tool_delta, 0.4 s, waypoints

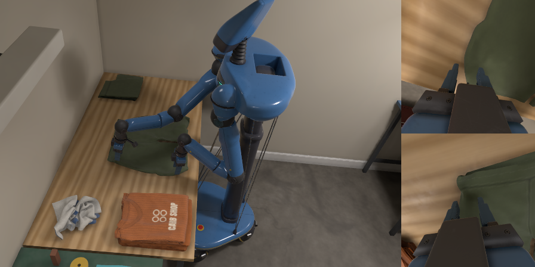R -330 1426 1376, -13 99 2, 8 -1 100, 45. L 6 1430 1304, -13 99 -1, -21 -2 98, 45. Base. Camera 1479, 7 66 75, 100 -10 0

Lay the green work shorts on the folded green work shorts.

R498495505499499506500 L494501505502497504500 B500500500
